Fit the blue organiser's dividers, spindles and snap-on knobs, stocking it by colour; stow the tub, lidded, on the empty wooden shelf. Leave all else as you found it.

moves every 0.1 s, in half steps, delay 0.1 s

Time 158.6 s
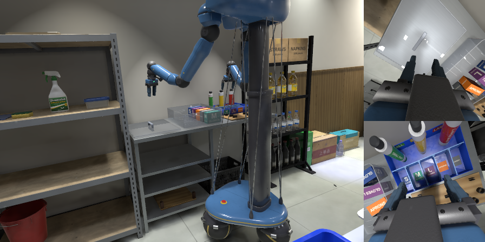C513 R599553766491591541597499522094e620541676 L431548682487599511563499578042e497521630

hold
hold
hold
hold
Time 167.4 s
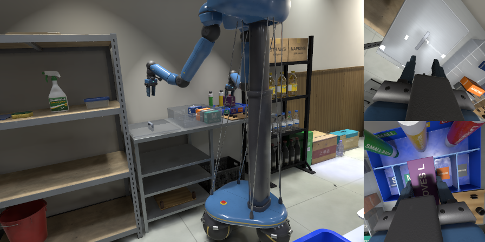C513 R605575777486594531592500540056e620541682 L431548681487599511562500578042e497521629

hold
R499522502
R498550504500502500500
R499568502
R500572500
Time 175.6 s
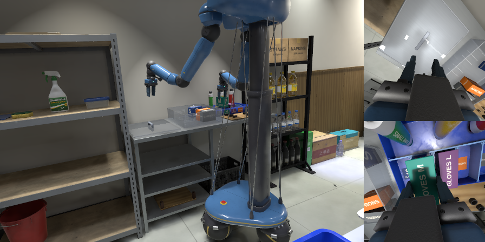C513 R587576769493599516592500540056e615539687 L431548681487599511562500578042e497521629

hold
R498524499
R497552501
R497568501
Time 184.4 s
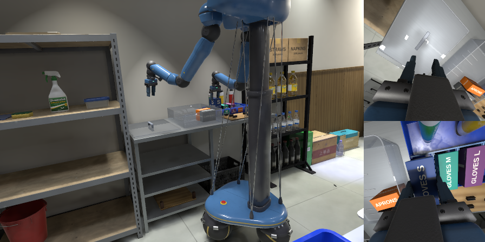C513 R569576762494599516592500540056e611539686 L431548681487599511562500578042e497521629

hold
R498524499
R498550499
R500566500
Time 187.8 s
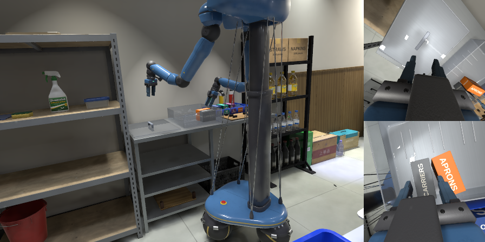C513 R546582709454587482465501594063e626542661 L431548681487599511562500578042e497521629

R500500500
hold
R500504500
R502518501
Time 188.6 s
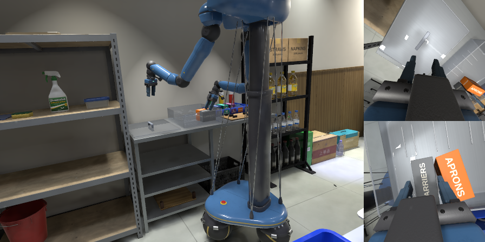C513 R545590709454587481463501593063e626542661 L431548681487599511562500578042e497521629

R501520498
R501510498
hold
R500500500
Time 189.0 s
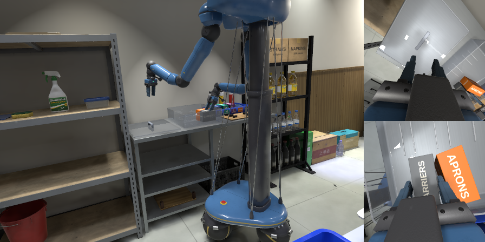C513 R545593708454587481463500593063e627542661 L431548681487599511562500578042e497521629

R500500500500500500489
hold
R500500500
hold
hold
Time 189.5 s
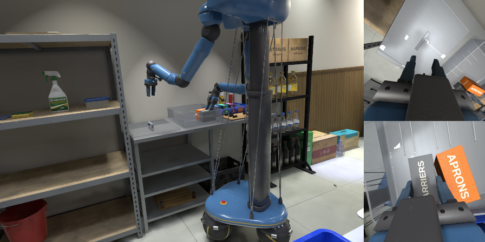C513 R545593708454587481463500593056e627542661 L431548681487599511562500578042e497521629

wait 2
R500478500
R500456500
R500444500
R500442500
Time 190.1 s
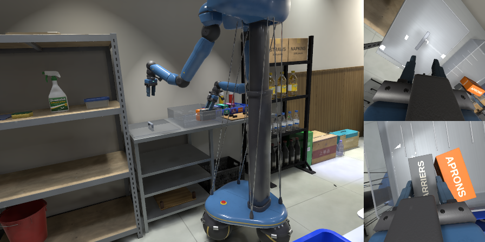C513 R545588709454587481463500593056e627542661 L431548681487599511562500578042e497521629

R500440500
R500442500
R500444500
R499442502
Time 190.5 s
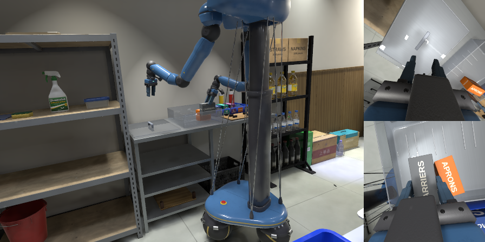C513 R545576708454587481463500593056e625542662 L431548681487599511562500578042e497521629

R498438510500502500500
R500436524499506502500
R515442550499518502500
R534452572500530500500
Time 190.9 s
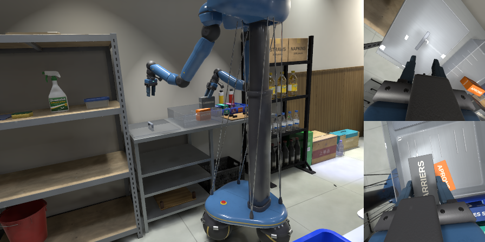C513 R545562711453587482465500594056e622542666 L431548681487599511562500578042e497521629

R555468584500540500500
R571482586500546500500
R583492583501546498500
R589500579501544498500
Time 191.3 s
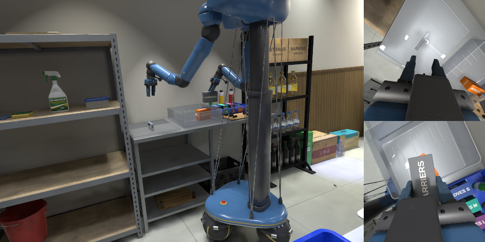C513 R556555729450586495492501600056e620542670 L431548681487599511562500578042e497521629

R591504576500542500500
R593506572501542498500
R595508573501542498500
R597512572503540499500
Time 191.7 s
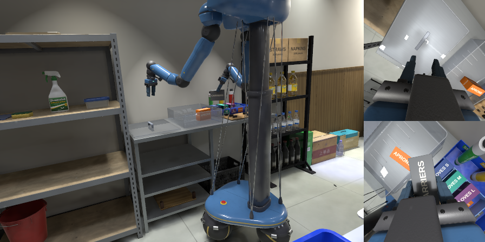C513 R576555746451587512525501597056e620542670 L431548681487599511562500578042e497521629

R598512570503540499500
R599512568500540500500
R600514566500538500500
R600516566501540498500
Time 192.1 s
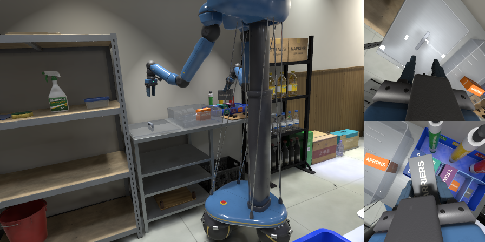C513 R597557761457587526552501585056e621542674 L431548681487599511562500578042e497521629

R600518566501540498500
R600520566501540498500
R598522565501542498500
R596526565501542498500
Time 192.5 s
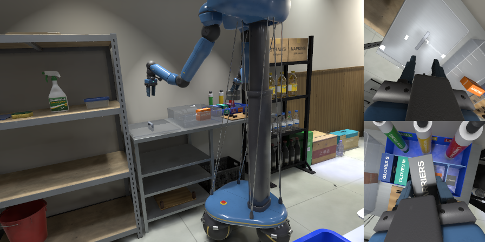C513 R619561776467587537575500566056e624541682 L431548681487599511562500578042e497521629

R592532563500536500500
R582540556500528500500
R555546538501518498500
R527544519501510498500
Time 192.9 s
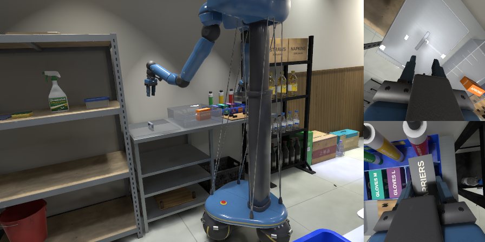C513 R640569791478587545591501542056e629538691 L431548681487599511562500578042e497521629

R508526506
R500508500
hold
hold
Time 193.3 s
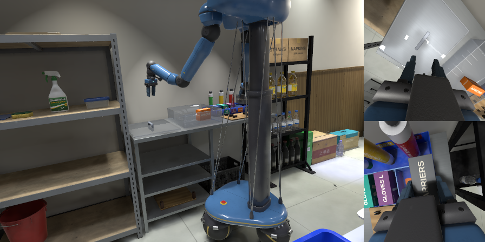C513 R642574792480587546592500540056e629538691 L431548681487599511562500578042e497521629

R500526500
R500552500
R500568500
R500570500
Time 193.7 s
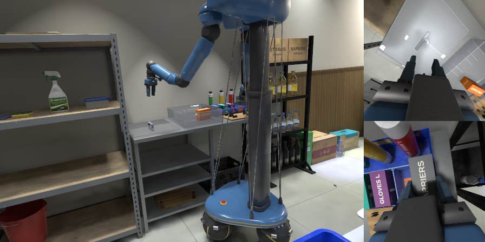C513 R642580792480587545592500540056e629539690 L431548681487599511562500578042e497521629

R499554497
R499532497500500500513
R500514500
hold
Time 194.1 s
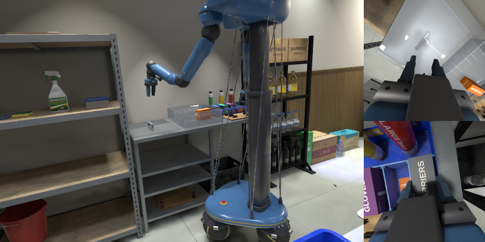C513 R642593792480587545592500540056e629539690 L431548681487599511562500578042e497521629

hold
hold
hold
hold
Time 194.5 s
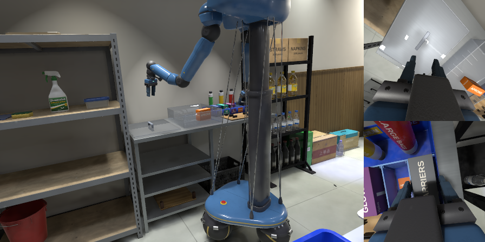C513 R642593792480587545592500540069e629539690 L431548681487599511562500578042e497521629

hold
R501472498
R497446497
R481440489
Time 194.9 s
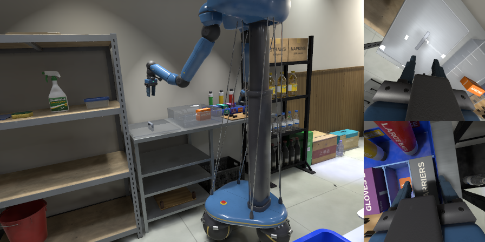C513 R642587792480587545592500540069e629539689 L431548681487599511562500578042e497521629

R457446479500498500500
R430456465500486500500
R410466456500472500500
R399476451500460500500
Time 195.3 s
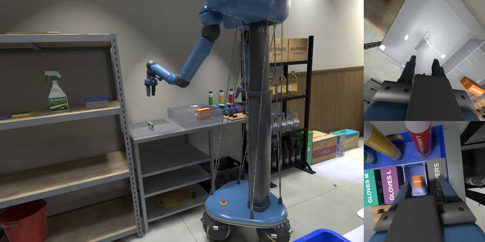C513 R630578786477587544589500546069e626540685 L431548681487599511562500578042e497521629

R396484449500452500500
R396490449499448502500
R396492449499446502500
R395496446499446502500
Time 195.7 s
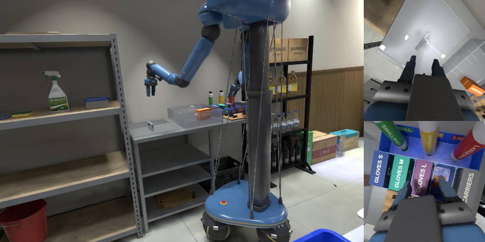C513 R608574775463587533567500574069e623541678 L431548681487599511562500578042e497521629

R395500445499446502500
R396502443499448502500
R399504442500448500500
R400508440500448500500
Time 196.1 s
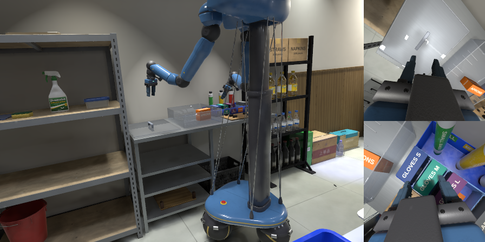C513 R585574763453587516533500595069e621541676 L431548681487599511562500578042e497521629

R401508438499448502500
R403510437499448502500
R406512436499448502500
R408514435499446502500
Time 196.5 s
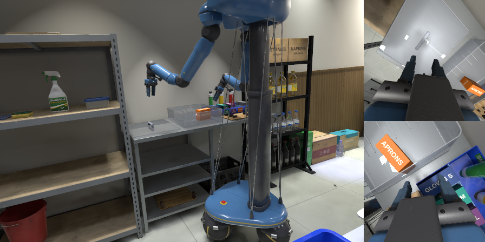C513 R564576749451587497494500600069e618541676 L431548681487599511562500578042e497521629

R410516431499446502500
R414518429499450502500
R419518431500458500500
R433516439500472500500
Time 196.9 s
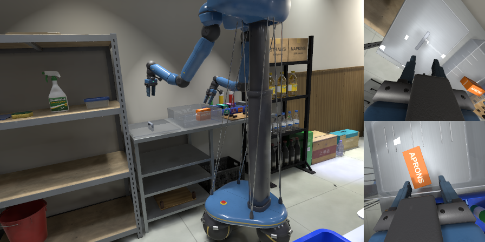C513 R544580733455587479457500590069e614541679 L431548681487599511562500578042e497521629

R451514452499484502500
R475508473
hold
hold
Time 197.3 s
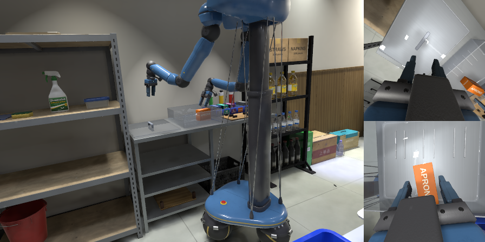C513 R536582725458587474447500585069e611541679 L431548681487599511562500578042e497521629

R499500502
R499504502
R499518502
R502534501
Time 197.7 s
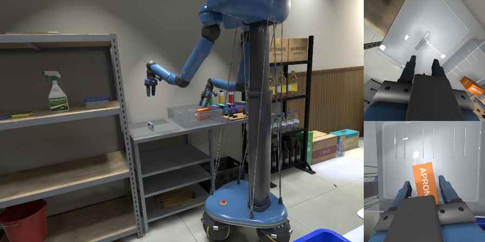C513 R536584725457587474448500585069e611541679 L431548681487599511562500578042e497521629

R504536502
R502532501
R502526501
R500520500
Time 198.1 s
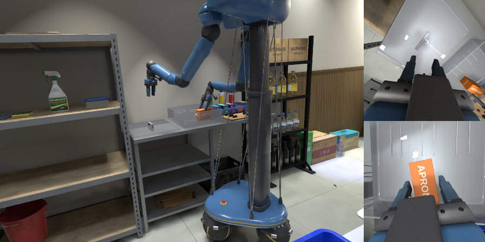C513 R536591725457586474448500585069e611541679 L431548681487599511562500578042e497521629

R500510500
R500502500
hold
R500500500500500500484
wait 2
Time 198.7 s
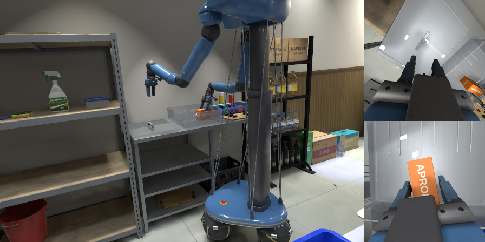C513 R536593726457587474448500585069e611541679 L431548681487599511562500578042e497521629

hold
hold
hold
hold
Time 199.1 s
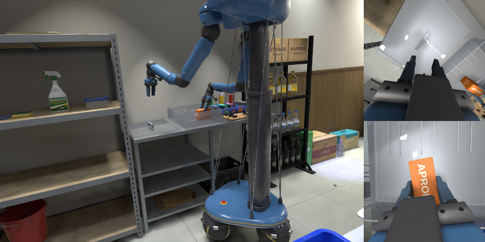C513 R536593726457587474448500585056e611541679 L431548681487599511562500578042e497521629

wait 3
R501476498
R501452498
R500440500
R500440500
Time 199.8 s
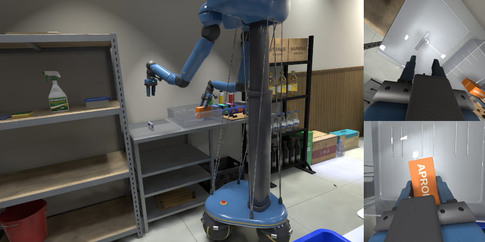C513 R536586725457587474448500585056e611541679 L431548681487599511562500578042e497521629

R500440500
R500440500
R500440500
R500440500500500500500
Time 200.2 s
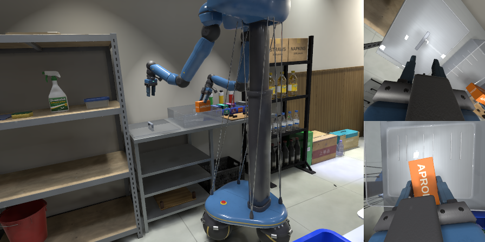C513 R536573726457587474448500585056e610540680 L431548681487599511562500578042e497521629

R501442507500508500500
R508446517500520500500
R532458536500536500500
R559472555500550500500
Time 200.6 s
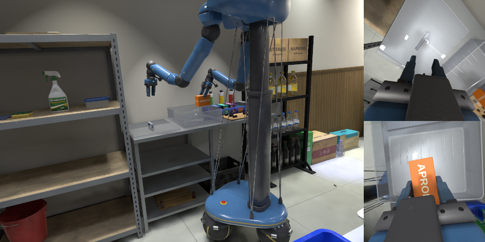C513 R538561728455587479457500590056e609540682 L431548681487599511562500578042e497521629

R582484567499556502500
R596492574500558500500
R601494573500558500500
R602496570502554501500
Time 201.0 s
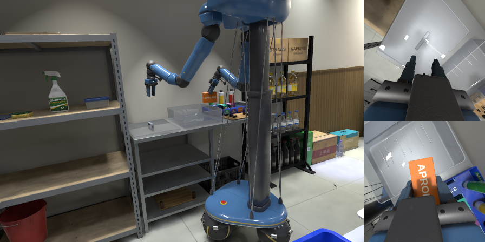C513 R556558744450587499499500600056e615541679 L431548681487599511562500578042e497521629

R602500570501554498500
R605502569501554498500
R607502570501552498500
R608504568501552498500
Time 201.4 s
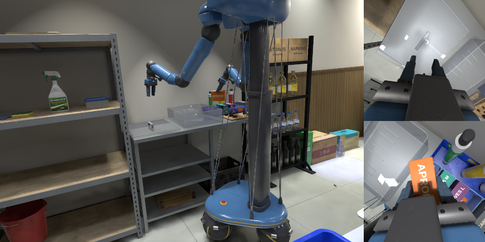C513 R579558759454586520539500592056e619541676 L431548681487599511562500578042e497521629

R608506568500554500500
R610510567500556500500
R609514564501558498500
R608520561501556498500
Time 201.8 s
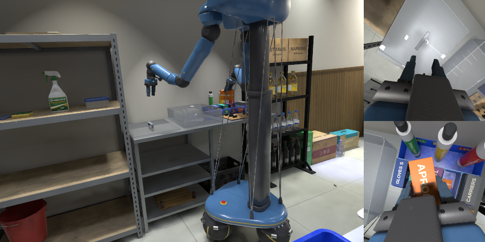C513 R603560774465586536573500569056e621541679 L431548681487599511562500578042e497521629

R596532556501548498500
R578544546501538498500
R550554526501522498500
R521556512
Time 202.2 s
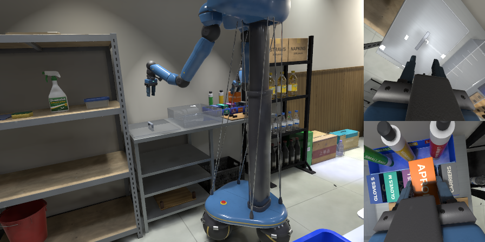C513 R622568785479586546591500541056e623541682 L431548681487599511562500578042e497521629

R505536502
R500510500500500500500
R498500499
hold
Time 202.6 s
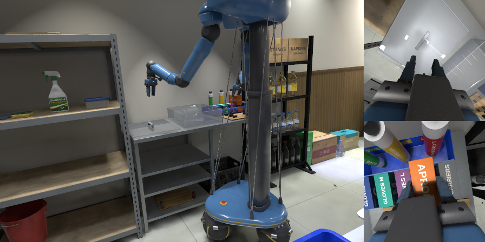C513 R623574786480586546592500540056e624541681 L431548681487599511562500578042e497521629

hold
hold
R501516498
R501534498
R500548500
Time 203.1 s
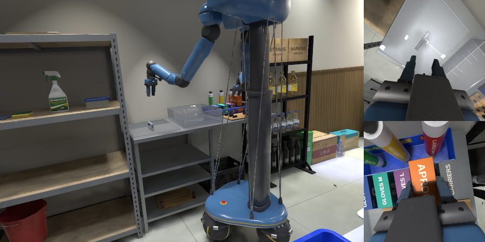C513 R623578786480587546592500540056e623541681 L431548681487599511562500578042e497521629

R500556500
R500556500
R501548498
R501532498
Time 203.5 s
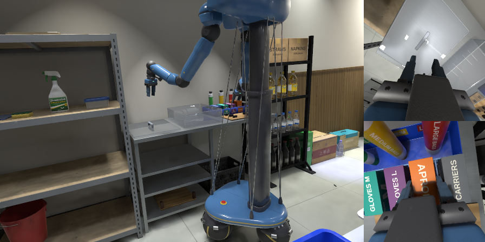C513 R623589786480587546592500540056e623541680 L431548681487599511562500578042e497521629

R500518500500500500513
R500508500
hold
hold
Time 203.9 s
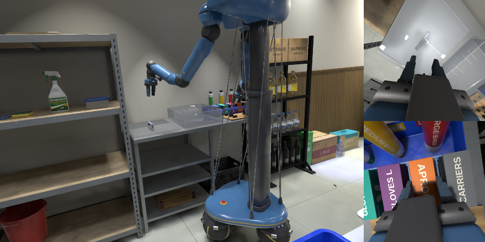C513 R623593786480587546592500540056e623541680 L431548681487599511562500578042e497521629

hold
hold
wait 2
R500472500 L496526498505506504500
R500444500 L492556499511514509500
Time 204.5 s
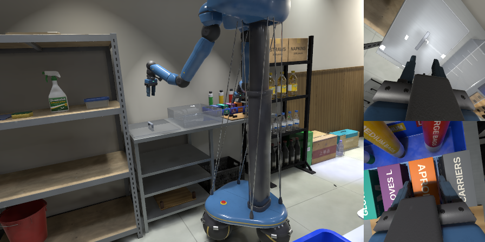C513 R623592786480587546592500540069e623541680 L431548681486598511563500578042e497521629

R501436498 L489578500521522516500
R499444497 L487590501528530521503
R501466498 L487596501531536523500
L487598501531536523500
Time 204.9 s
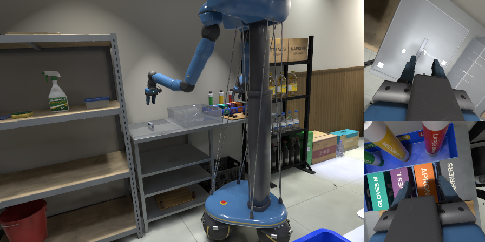C513 R623579786480586546592500540069e623541680 L428566681478593530576497564042e504528620

L488596501531534525500
L490590502530530522500
L493576501521522516500
L495560498513514510500
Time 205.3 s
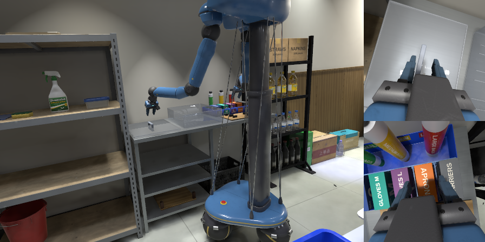C513 R623579786480587546592500540069e623541681 L426587681475580555590498544045e510534611

L499534497
L500508500
R500500500
hold
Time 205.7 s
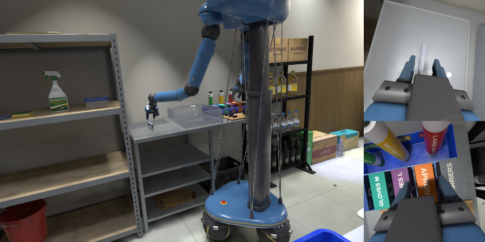C513 R623579786480587546592500540069e623541681 L425593681475577559592500540045e510534610

hold
L500500500
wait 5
L500498500
hold
hold
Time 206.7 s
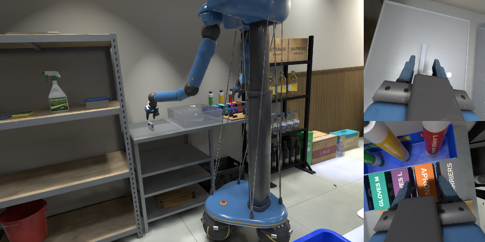C513 R623579786480587546592500540069e623541681 L425593681475577559592500540045e510534610

L497520503501502503500
L493540506
L494548508
L493546510
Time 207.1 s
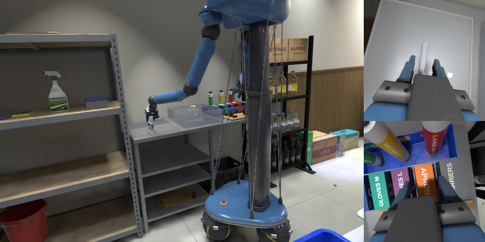C513 R623579786480587546592500540069e623541681 L424598682474576559592500539045e508533611

L497536507
L498520505
L501508503
L500502500
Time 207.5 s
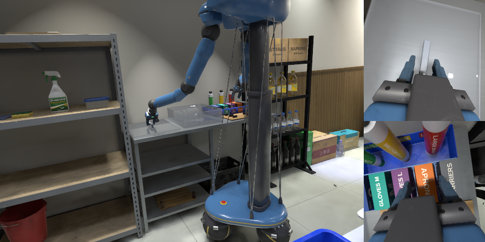C513 R623579786480587546592500540069e623541681 L423605684474576560592500539045e504531613

hold
L500498500500502500460
L500498500500502500460
L500500500500500500460
